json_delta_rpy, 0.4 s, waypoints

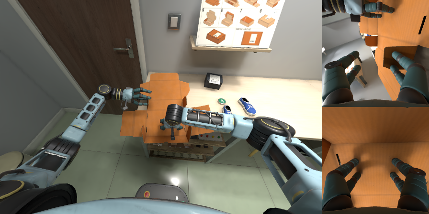R 458 -22 16, 32 0 -95, -8 100 -3, 71, tips 18 -43 131, 19 43 131, -19 43 131, -19 -43 131. L 556 126 136, 19 -94 -30, 26 34 -90, 71, tips 18 44 131, 19 -43 131, -19 -43 131, -19 45 131. Base. Camera 127 8 575, 65 6 -76, 9 -100 0

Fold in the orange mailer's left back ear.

{"right": {"position": {"x": 2.2, "y": -0.7, "z": -8.5}, "rotation": {"roll": 0.0, "pitch": 1.3, "yaw": 0.3}, "thumb": {"thumb_x": 0.1, "thumb_y": 0.3, "thumb_z": -1.1}, "index": {"index_x": 0.0, "index_y": -0.9, "index_z": -0.2}, "middle": {"middle_x": 0.0, "middle_y": 1.9, "middle_z": 0.5}, "ring": {"ring_x": 0.0, "ring_y": 1.4, "ring_z": 0.3}}, "left": {"position": {"x": 16.8, "y": -50.6, "z": -36.1}, "rotation": {"roll": -2.0, "pitch": -0.1, "yaw": -0.8}, "grip": 0.62, "thumb": {"thumb_x": 0.0, "thumb_y": -0.4, "thumb_z": 0.8}, "index": {"index_x": 0.0, "index_y": -0.1, "index_z": 0.8}, "middle": {"middle_x": 0.0, "middle_y": 0.6, "middle_z": 0.8}, "ring": {"ring_x": 0.0, "ring_y": -1.5, "ring_z": 0.1}}, "base": {"forward": 0.1, "left": 0.1, "turn_left": 0.0}}
